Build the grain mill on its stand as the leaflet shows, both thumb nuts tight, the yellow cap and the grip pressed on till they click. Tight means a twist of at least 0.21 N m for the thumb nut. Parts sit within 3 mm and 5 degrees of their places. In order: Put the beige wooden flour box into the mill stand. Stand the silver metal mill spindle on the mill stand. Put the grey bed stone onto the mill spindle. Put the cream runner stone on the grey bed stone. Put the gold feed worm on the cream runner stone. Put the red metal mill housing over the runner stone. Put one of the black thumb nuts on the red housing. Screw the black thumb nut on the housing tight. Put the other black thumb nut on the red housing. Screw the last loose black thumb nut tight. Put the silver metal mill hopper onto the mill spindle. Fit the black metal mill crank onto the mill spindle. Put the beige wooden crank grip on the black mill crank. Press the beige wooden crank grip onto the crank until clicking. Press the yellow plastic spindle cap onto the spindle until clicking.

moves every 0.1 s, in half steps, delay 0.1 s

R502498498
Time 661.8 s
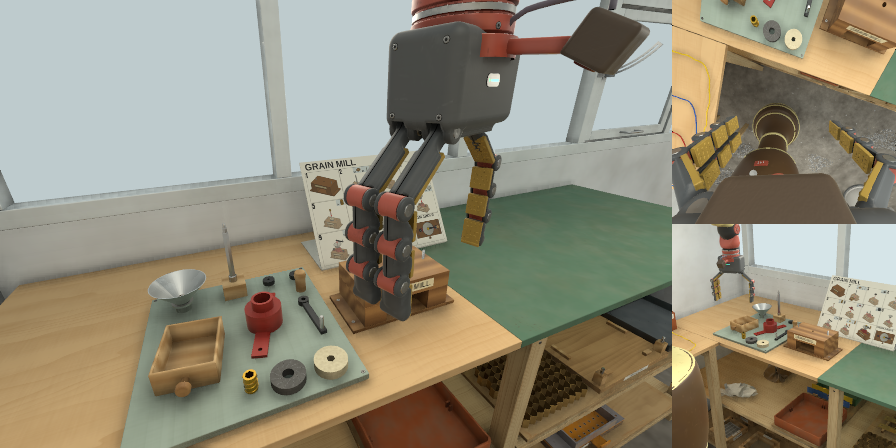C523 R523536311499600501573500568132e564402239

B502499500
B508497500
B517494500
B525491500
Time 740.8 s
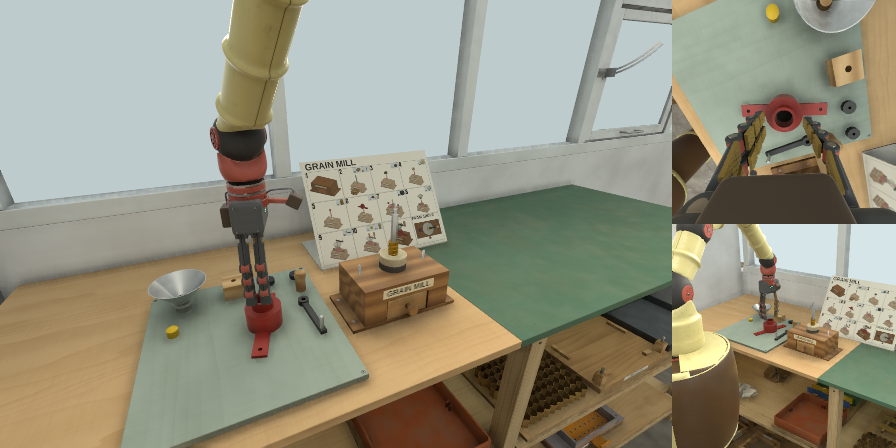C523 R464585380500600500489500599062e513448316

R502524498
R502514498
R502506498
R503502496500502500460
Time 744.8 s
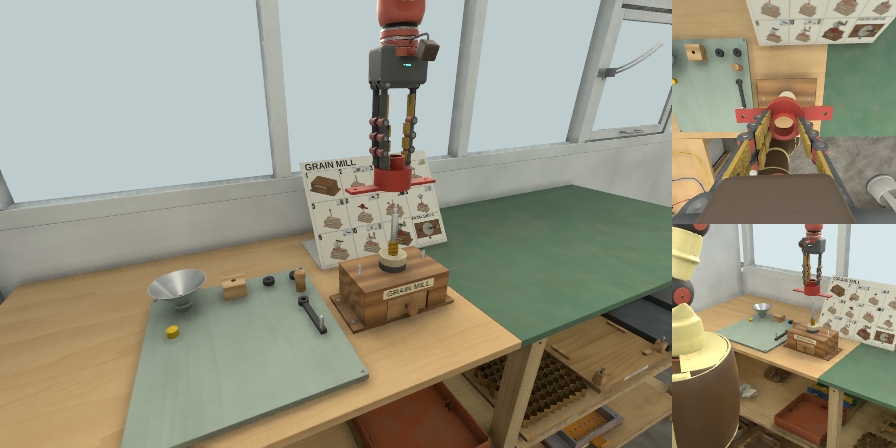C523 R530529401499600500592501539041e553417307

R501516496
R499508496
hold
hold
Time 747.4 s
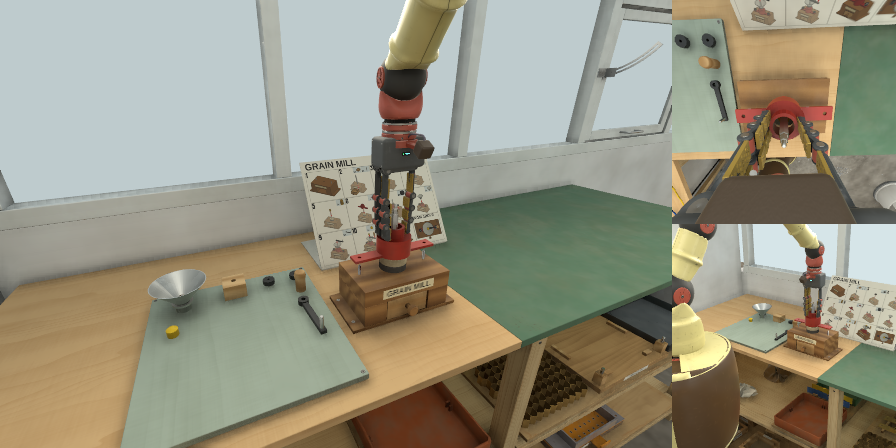C523 R532564400500600500592500539041e551430319

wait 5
R500496498500502500500
R500500498
R500504498
R498508498
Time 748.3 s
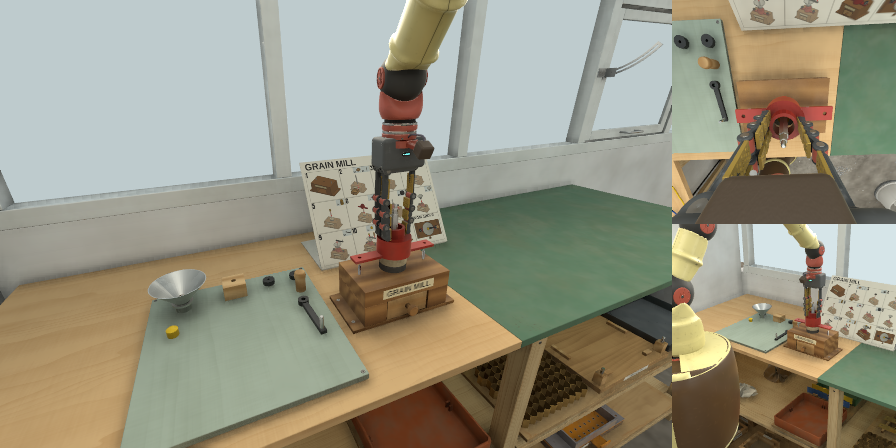C523 R532564401500600500592500538041e550431320

R498508498
R499506496
R501506496
R501506496
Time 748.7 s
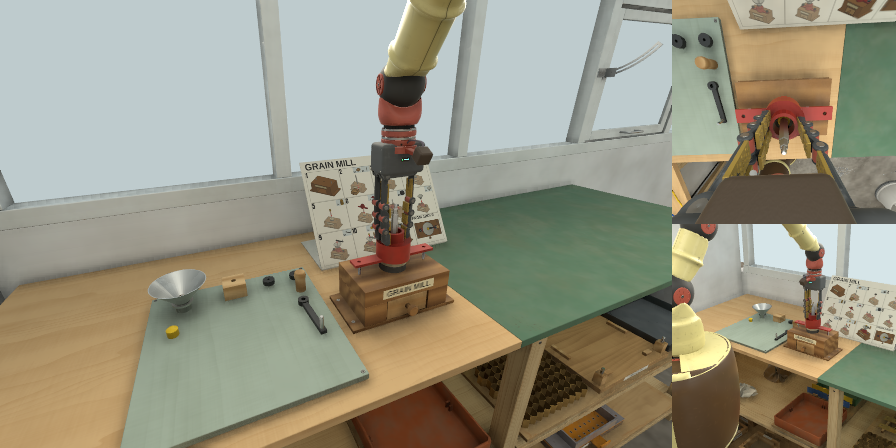C523 R531567401500600500592500538041e550432320

R501506496
R500506498
R500506498
R501506496
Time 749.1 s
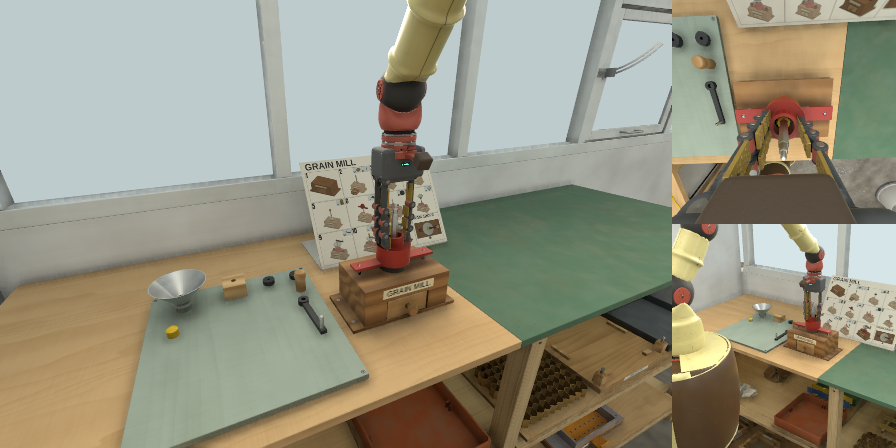C523 R531569401500600500592500538041e550433322

R499506496
R499506496
R499504496
R500504498
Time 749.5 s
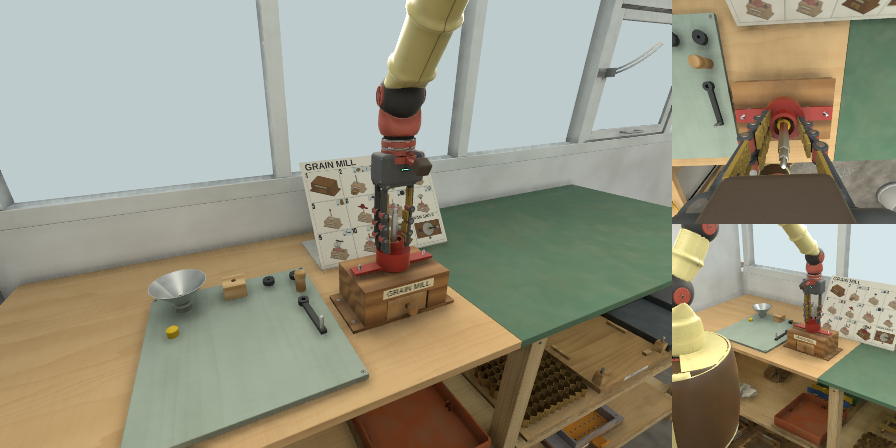C523 R531571401500600500592500538041e550434322

hold
hold
R501496496
hold
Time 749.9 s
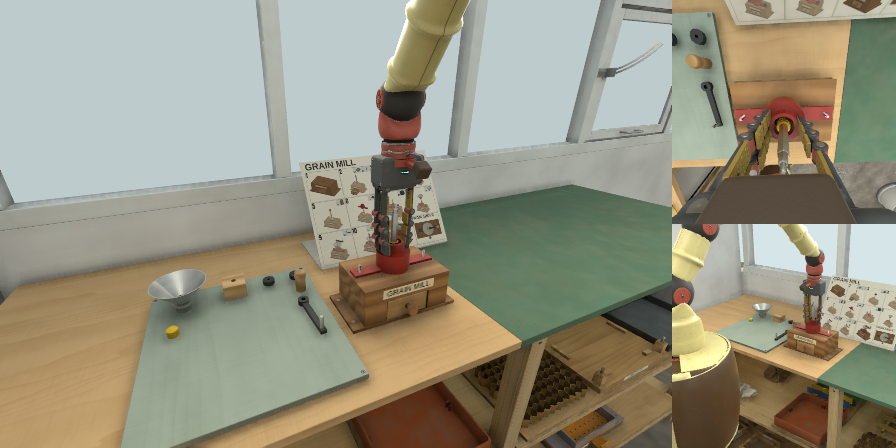C523 R531572401500600500592500538041e550435323

hold
hold
R501498496500500500514
hold
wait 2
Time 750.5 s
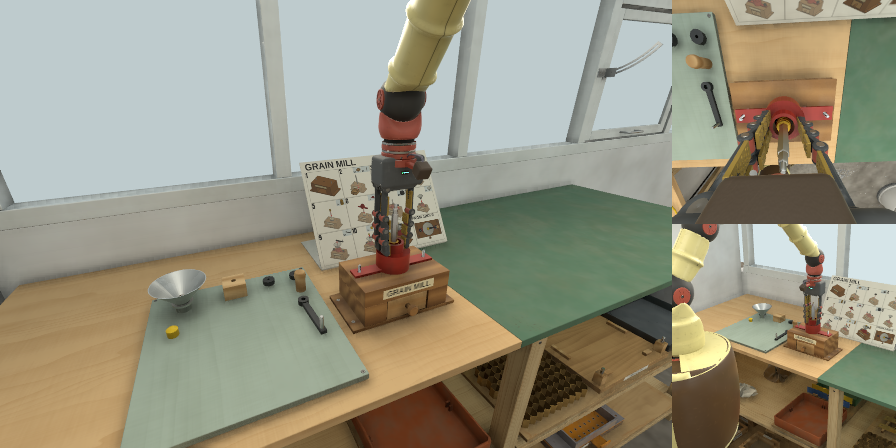C523 R532572401500600500592500538043e550435323

hold
R498496498
hold
hold
hold
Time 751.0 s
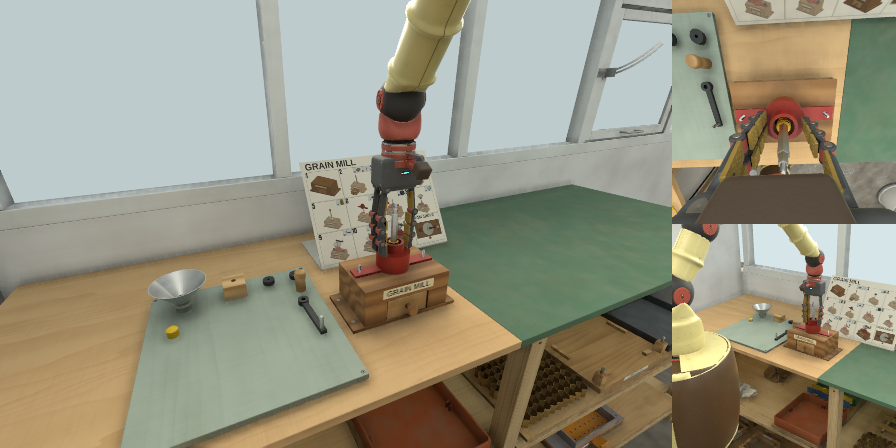C523 R531572401500600500592500538055e550435323

R501472496
R501446496
R500412498
R501392496500500500484
R498372500
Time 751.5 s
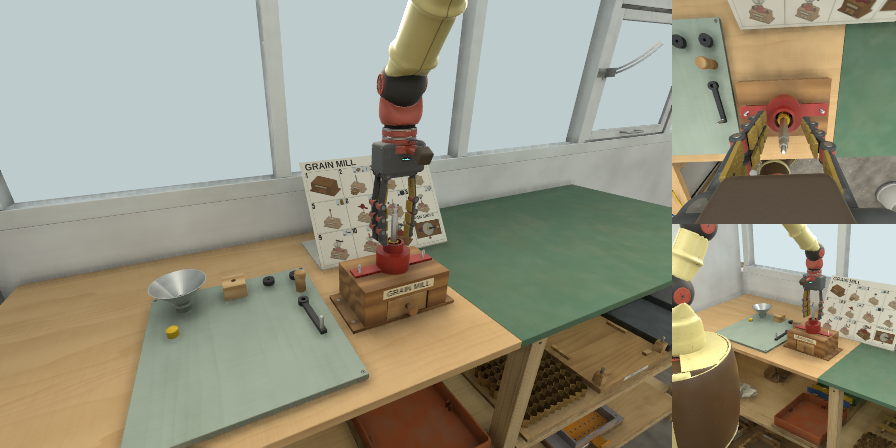C523 R532561401500600500592500538055e551427317

R490368500
R456388507500498500500
R417422516500494498500
R387478522498490498500
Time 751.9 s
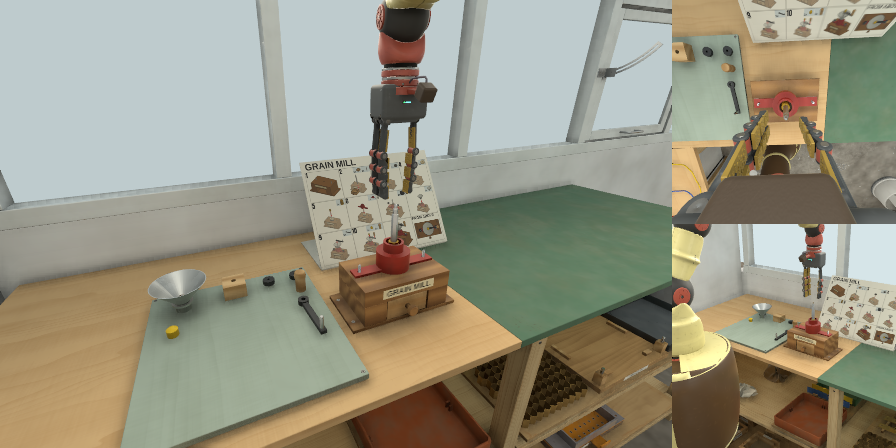C523 R529539401499600501592500539045e551421310

R375522523498490500500
R377554522498488500500
R383566521500488500500
R390574518502488502500
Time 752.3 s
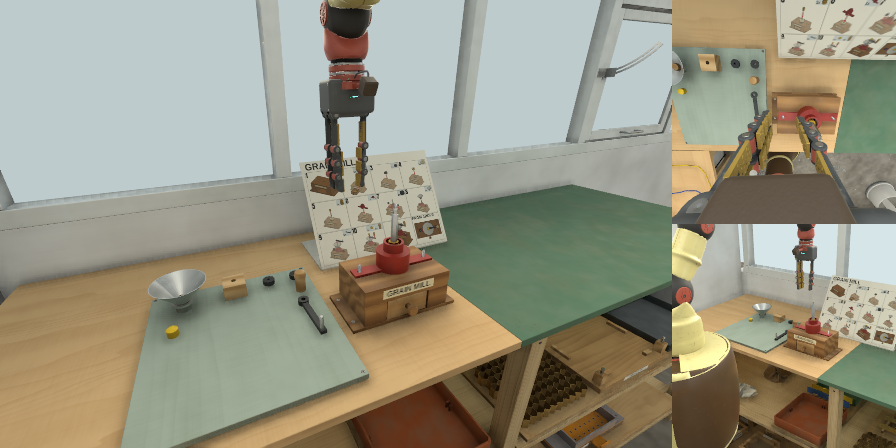C523 R502543406501600499589500546039e536432318

R395578515502488502500
R399586516502486502500
R401592516502486502500
R407600515502488502500
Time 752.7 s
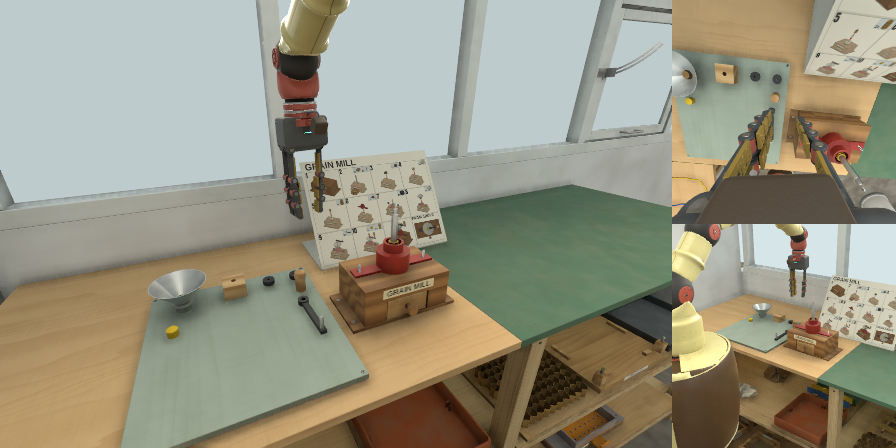C523 R481559410501600499584500554039e524449326

R414602513502488502500
R427598509504490503500
R441588508504492503500
R460576504
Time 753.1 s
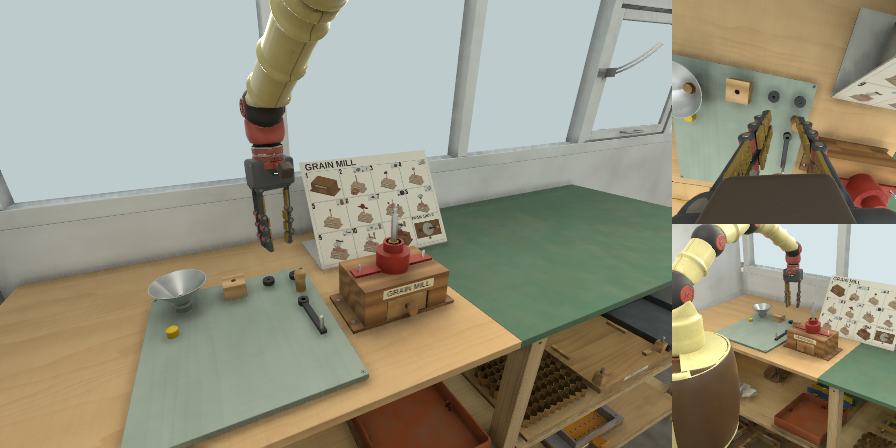C523 R464579413500600499580500560039e514468332

R475564501502496500500
R487548501
R494532499
R498518498
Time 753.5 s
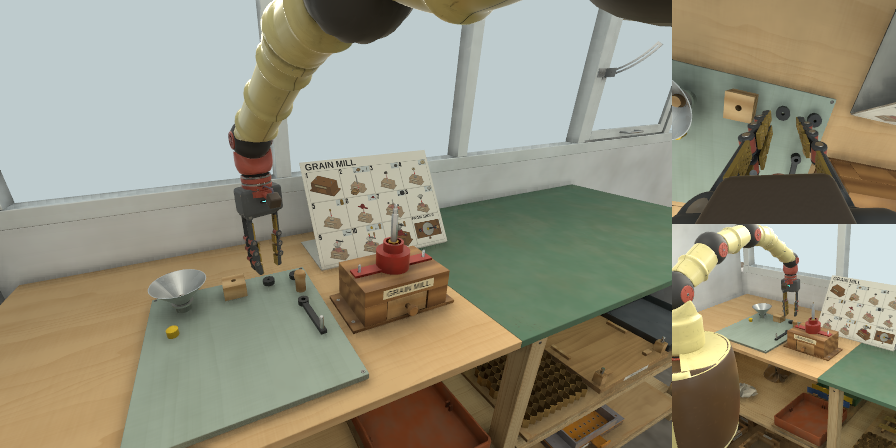C523 R460591414501600499579500562039e511476333

R498508498
hold
hold
hold
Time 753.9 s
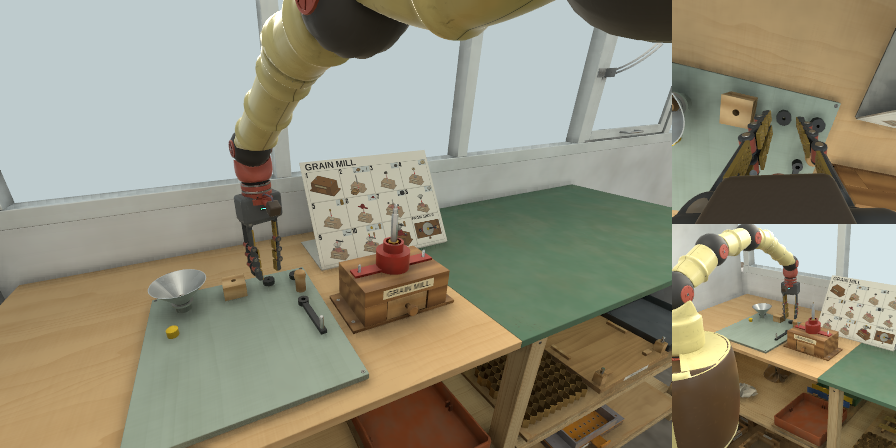C523 R459594414500600500579500562039e510479334

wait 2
R503496496
R505496497
hold
R503496496
hold
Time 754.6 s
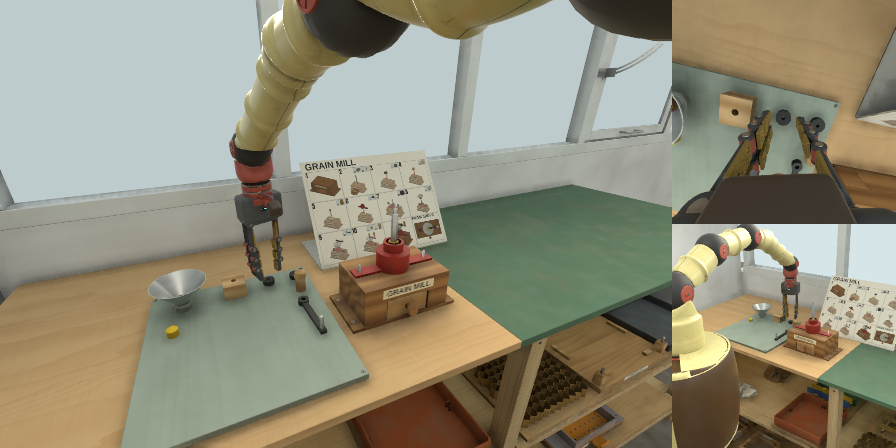C523 R459594414500600500579500562039e511478334

hold
R501514496500496500500
R503530496500494500500
R503534496500494500500
R500518500
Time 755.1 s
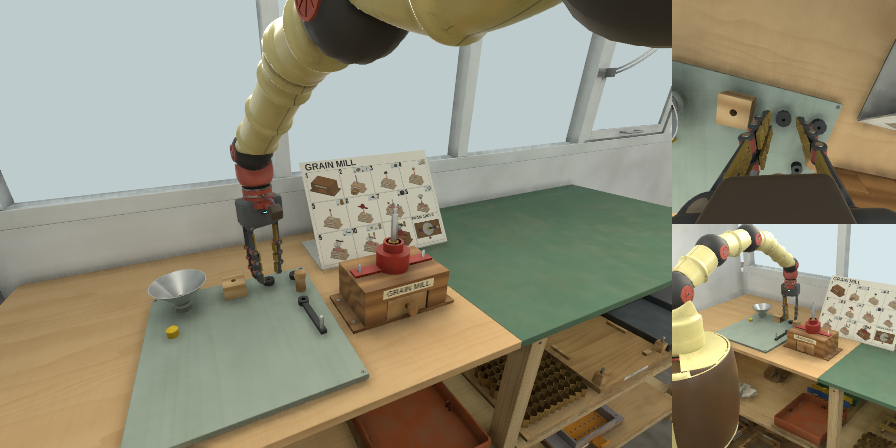C523 R460598414501600500577500564039e510482334

R500506498
R503502495500500500460
hold
hold
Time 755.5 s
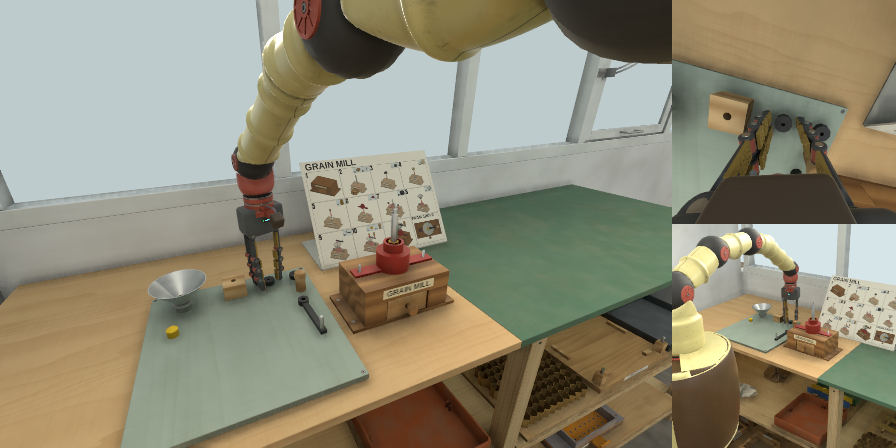C523 R459600414500600500576500564039e510483334

R500496498
hold
hold
hold
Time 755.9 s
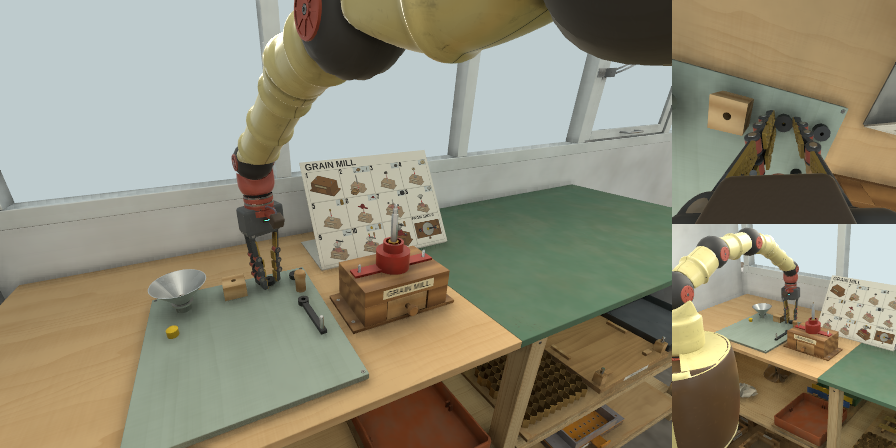C523 R459600414500600500576500564028e510483335

hold
hold
hold
R501476496
R503452496502498502500
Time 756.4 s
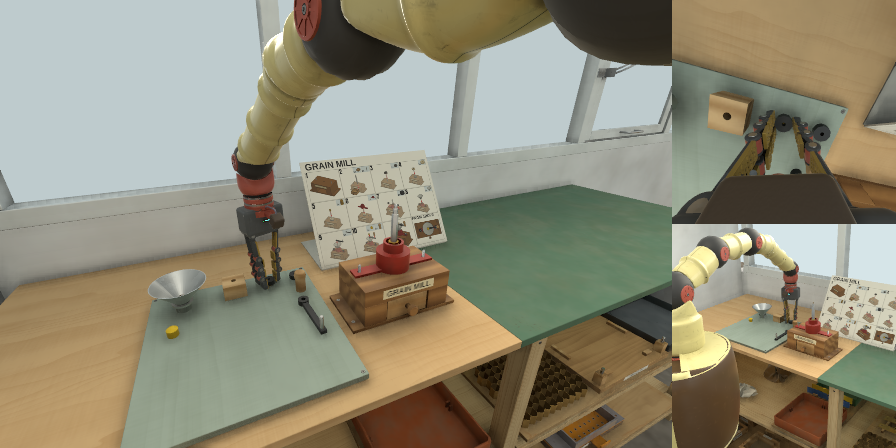C523 R459600414500600500576500564027e510482334

R514422491502484502500
R532410482500468500500
R550410474498450500500
R563422470498438500500
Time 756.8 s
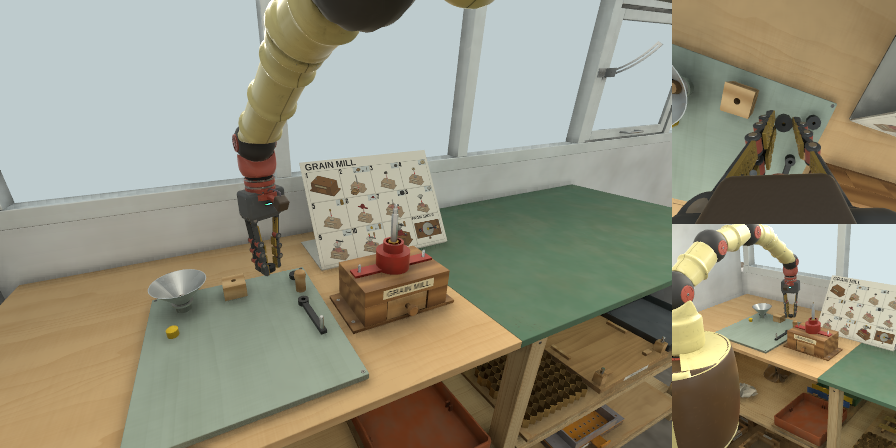C523 R463586412499600501566500575027e515465331

R570440466498432500500
R570452466498430498500
R571462464498430498500
R571466464498430498500
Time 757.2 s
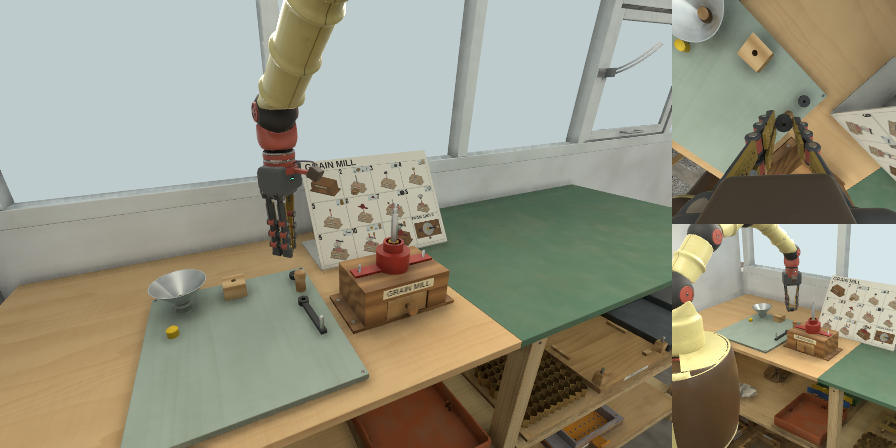C523 R477575406499600501525499597027e523450325

R573470462498430500500
R576472460498430500500
R580478457498430500500
R584482458498432498500
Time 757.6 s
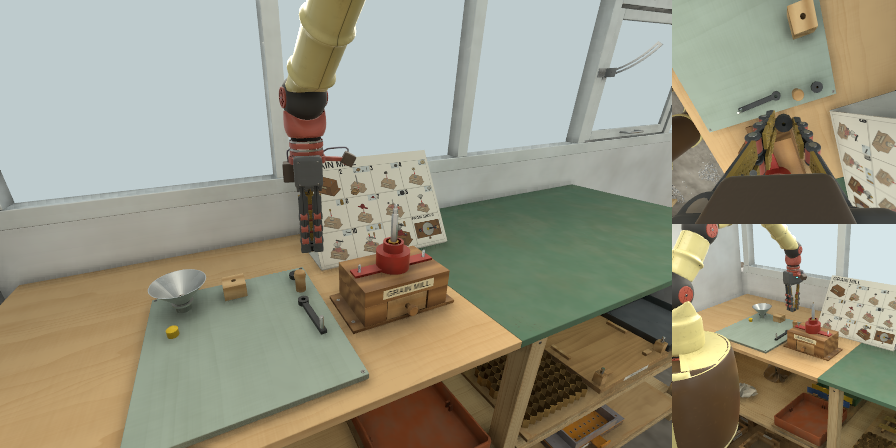C523 R492569399499600501476499597027e532438320

R580490459498440498500
R571498464500452500500
R551512472500470500500
R532520482498484500500
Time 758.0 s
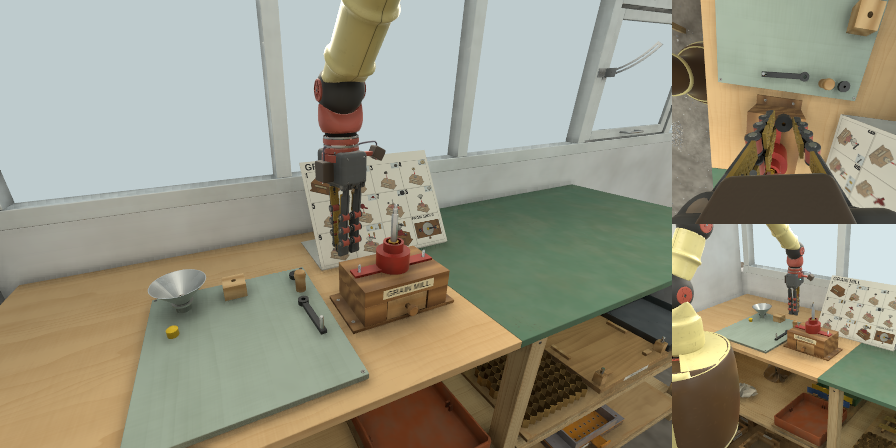C523 R508569392499600501441499581027e539432316

R512518490498494498500
R503512496
Re491498512
hold
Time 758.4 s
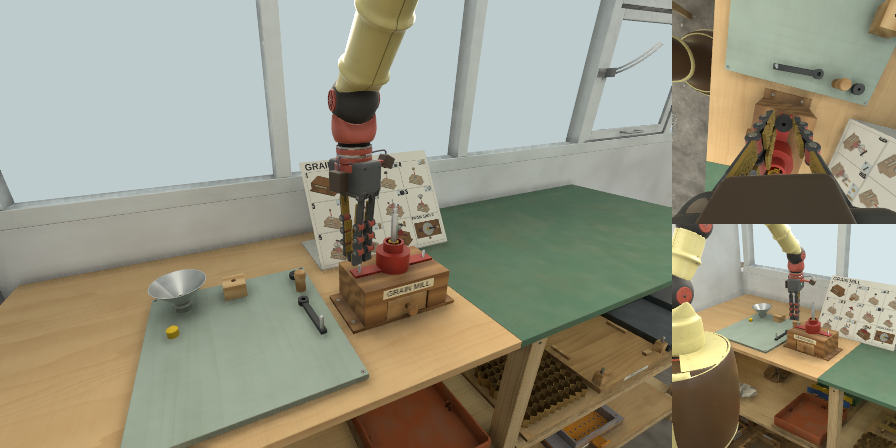C523 R510573391500600500437500578027e539433318

R501494496
hold
hold
hold
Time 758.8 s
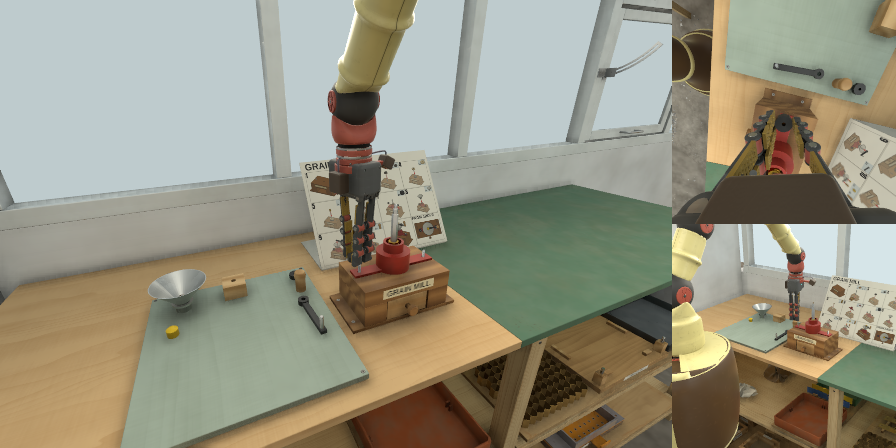C523 R510572391500600500438500578027e539433318

hold
R498498498
hold
R498496498
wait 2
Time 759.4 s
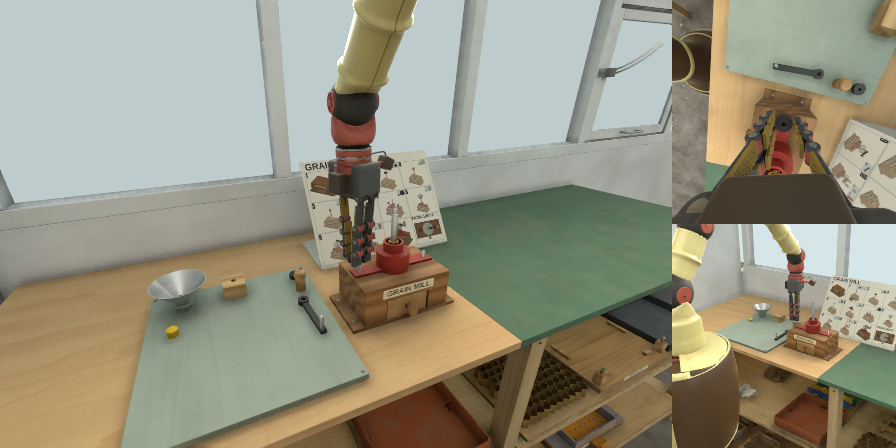C523 R510573391500600500438500578027e539433318

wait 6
R501498496
R504500499
R506500501
R507500504
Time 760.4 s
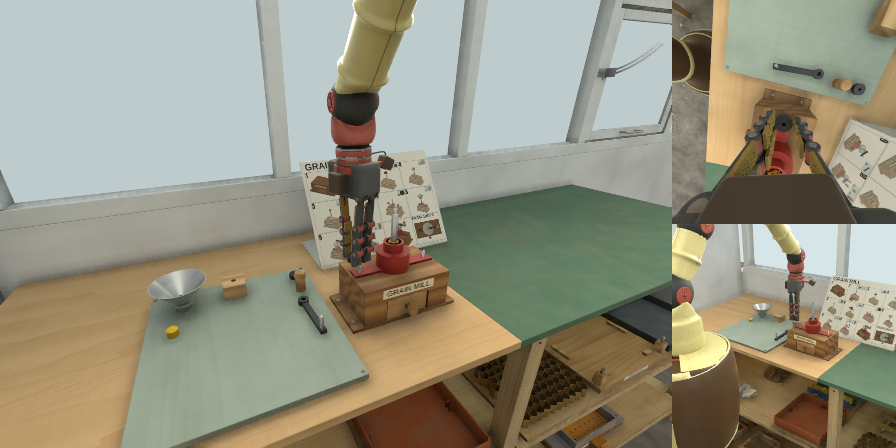C523 R510573391500600500438500578027e539433318

R507500504
R509502504
R507502504
R507502504
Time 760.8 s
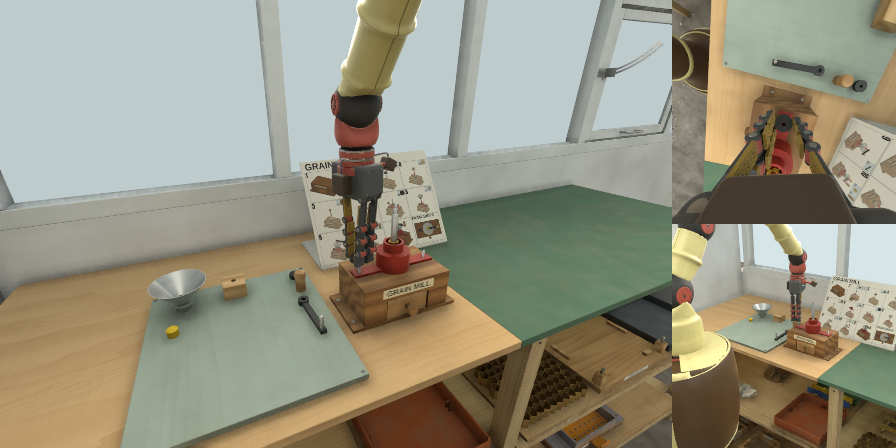C523 R512574393500600500438500578027e540434319

R506502501
R502504498
R500508498
R500508498
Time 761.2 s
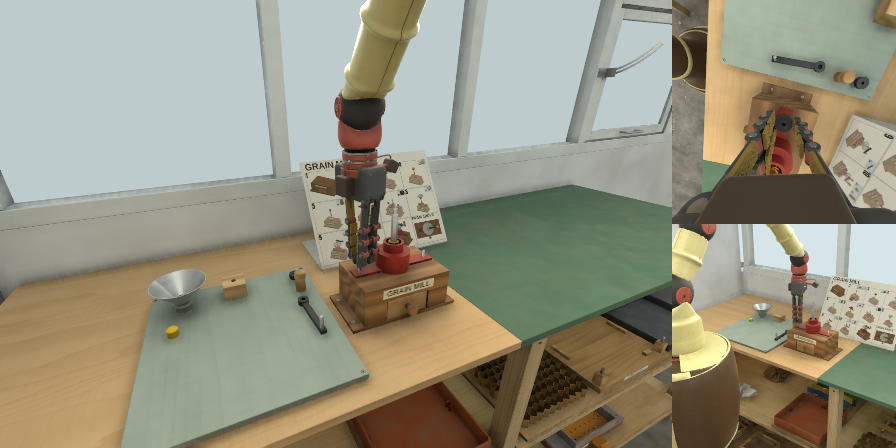C523 R513575393500600500438500578027e540435320

R501508496
R501506496
R499506496
R498504498
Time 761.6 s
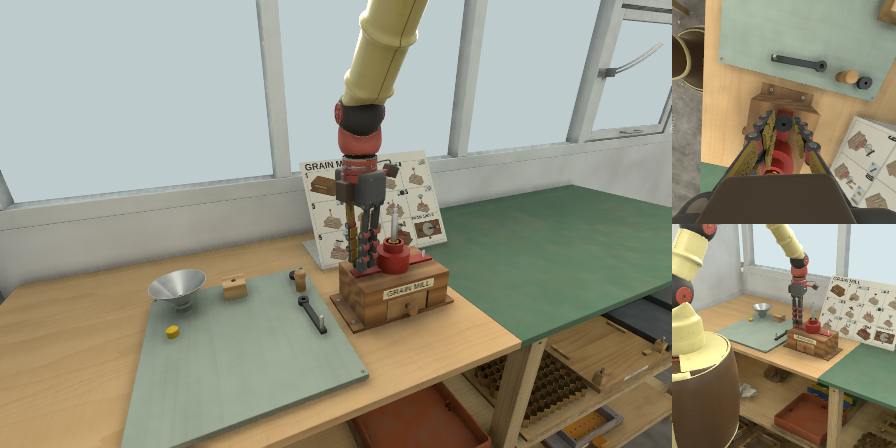C523 R513578393500600500438500578027e540436321

R498502498
hold
hold
R500498498500544500500
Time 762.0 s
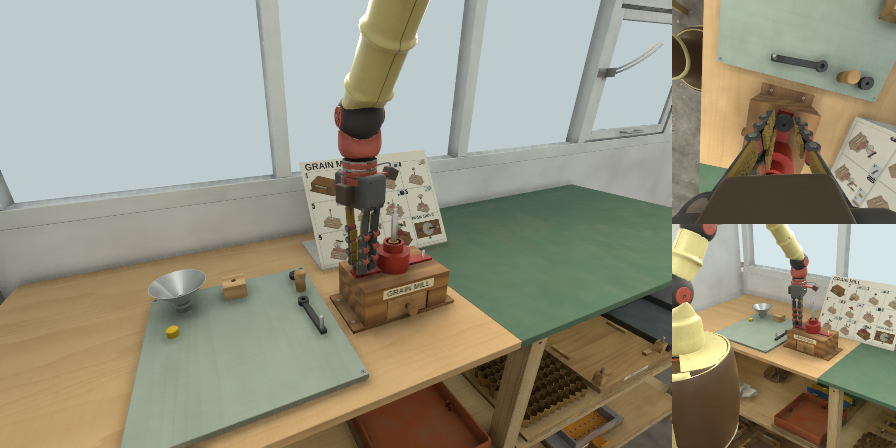C523 R513579393500600500438500578027e539437321

R500498498502588500500
R500498498502612498500
R498498498500614498500
R498498498502614500500
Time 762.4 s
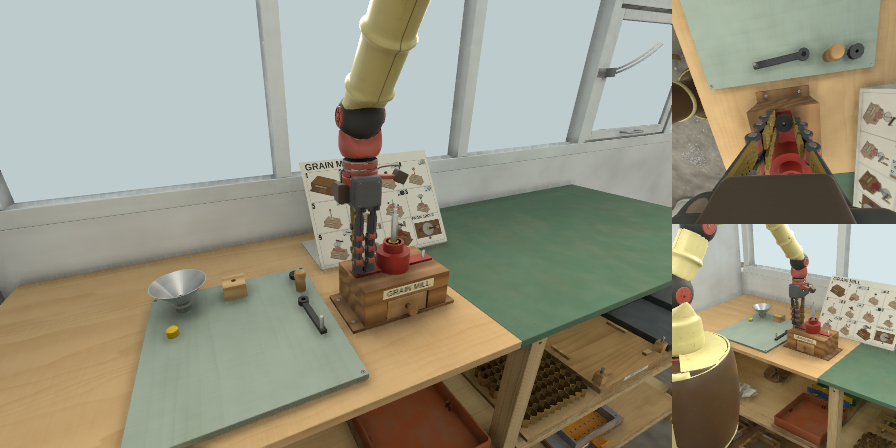C523 R513579393500600500491500600027e539437321

R498498498502616500500
R498498498502616500500
R498498500502614498500
R498498500502614498500
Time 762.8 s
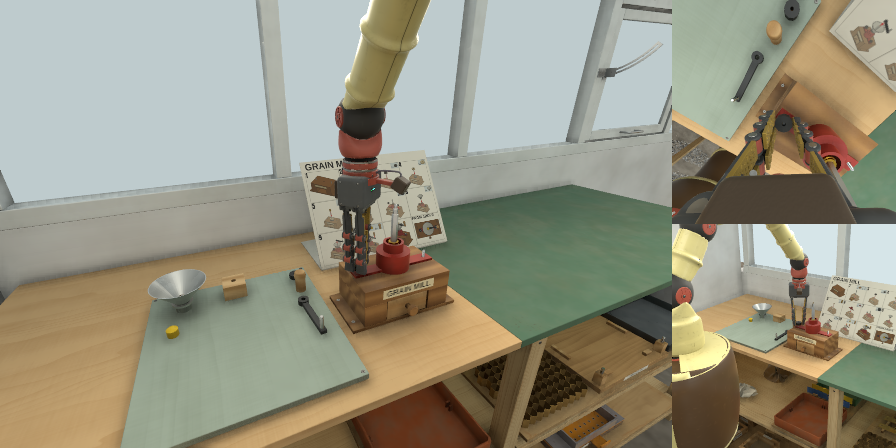C523 R513579393500600500557500582027e539437321

R500498500502614498500
R500498500502614498500
R500498500502614498500
R500498500502614498500
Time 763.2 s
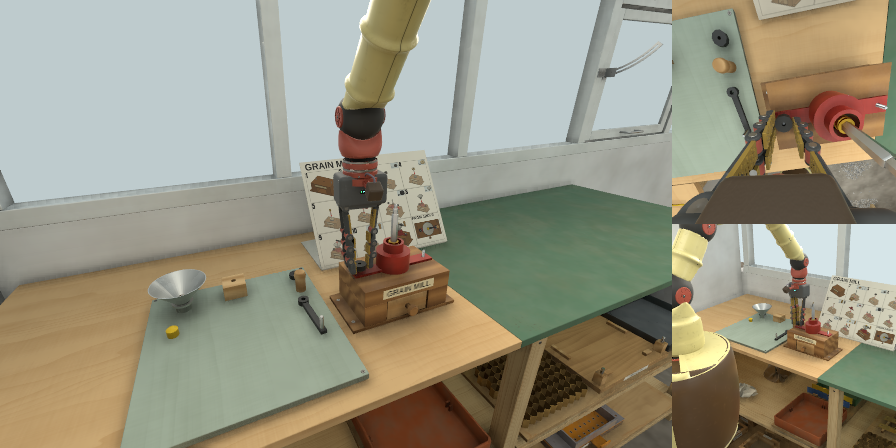C523 R513579393500600499599500517027e539438321

R500496500502614498500
R500496500502614498500
R500496500502614498500
R500496500500614498500
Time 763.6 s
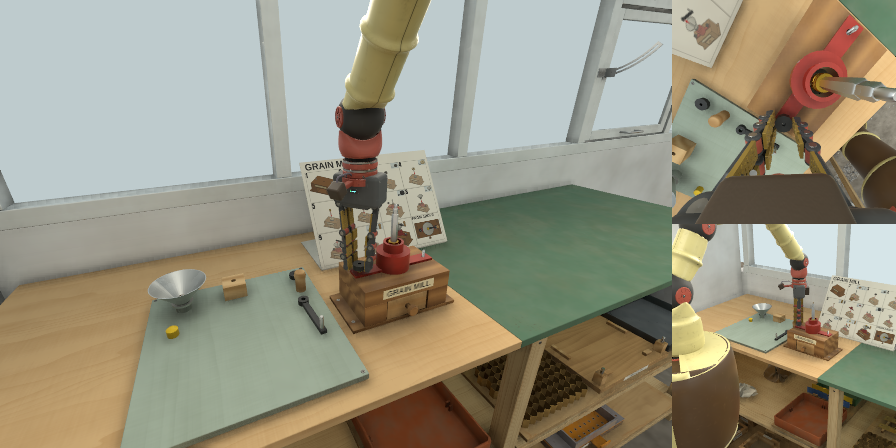C523 R513579393500600500575500433027e540437321

R500496500500614498500
R500496500500614498500
R502496500500614498500
R502496500502614498500
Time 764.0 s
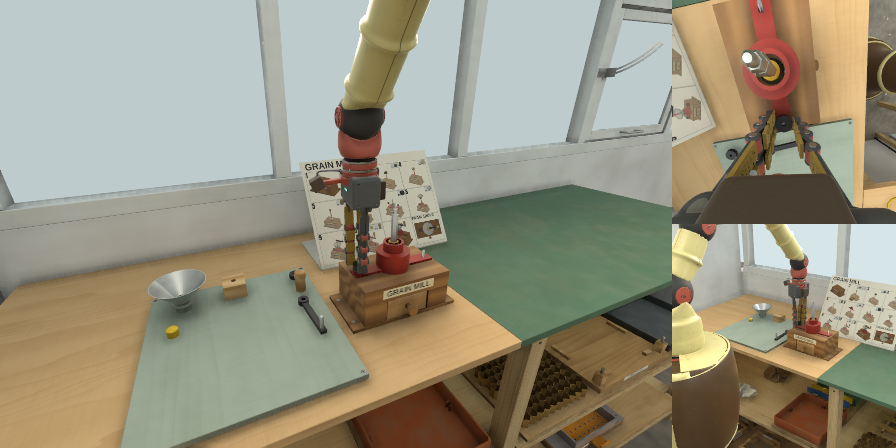C523 R513579393500600500505500400027e539438321

R502496500502614498510
R502496498502614498500
R502496498502606498500
R502496498500570498500
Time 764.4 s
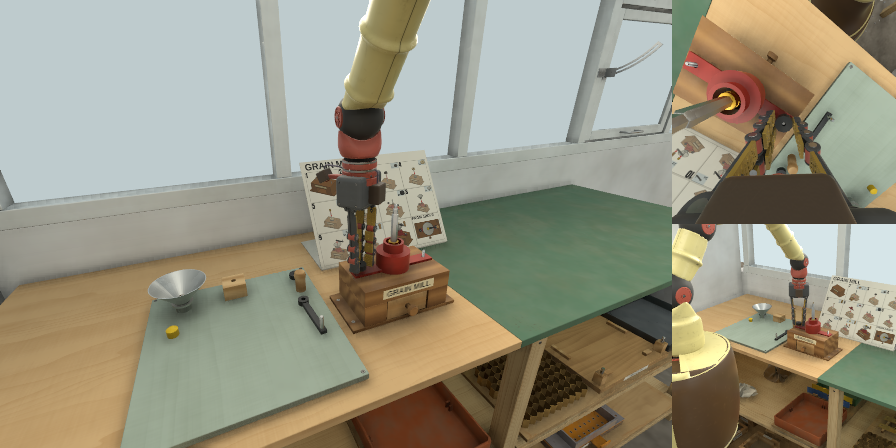C523 R513579393500600500440500420027e540438321

hold
Re492498511
hold
hold
